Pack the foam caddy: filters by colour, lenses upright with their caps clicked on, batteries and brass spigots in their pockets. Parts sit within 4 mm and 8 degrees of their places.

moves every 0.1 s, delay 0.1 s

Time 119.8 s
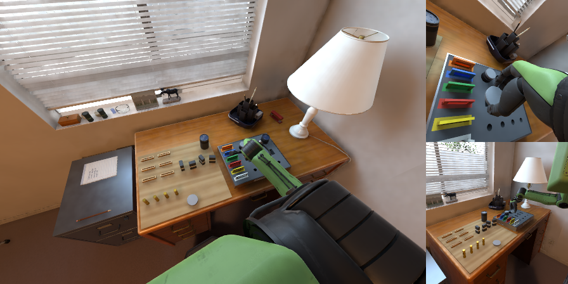C552 R549669365514599501523496597043t515517624i524575626m506575625r490543556e577622278 E472552

R533498535499518498500
R533499535499518499500
R532500534499518500500
R532501533499518501500
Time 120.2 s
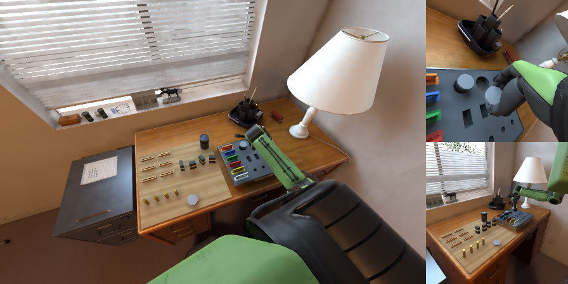C552 R562669380514599495549498587043t515517624i524575626m506575625r490543556e572618292 E472552

R533503533500518502500
R533505533502517504500
R533506531503515505500
R529508526505512505500
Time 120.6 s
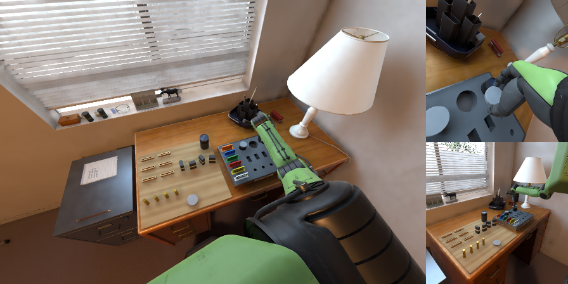C552 R576671395506600493569501572043t515517624i524575626m506575625r490543556e565611307 E472552

R523509520507509505500
R515508511506505504500
R507506504
hold
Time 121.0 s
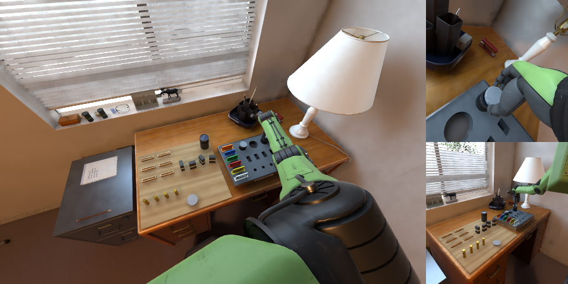C552 R582675401500600499576501566043t515517624i524575626m506575625r490543556e563607313 E472552

R500500500501500500500
R500500499
hold
hold
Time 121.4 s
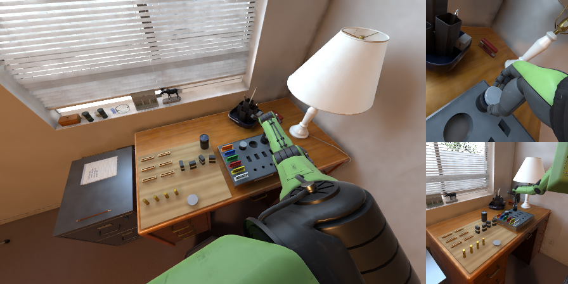C552 R582675401500600500576500565043t515517624i524575626m506575625r490543556e563607313 E472552

R499500501500497499500
R498501502500494498500
R498503501501495499500
R499505500501497500500
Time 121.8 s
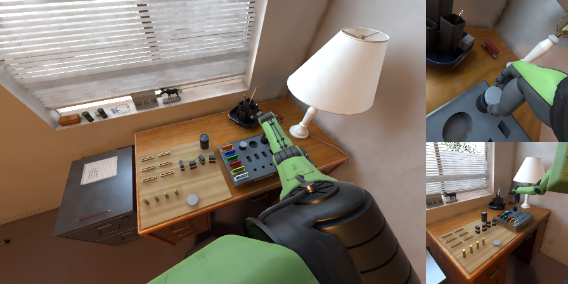C552 R582676401502600500572499570043t515517624i524575626m506575625r490543556e563608312 E472552

R500506500500498500500
R500506500
R500505500500499500500
R500505500
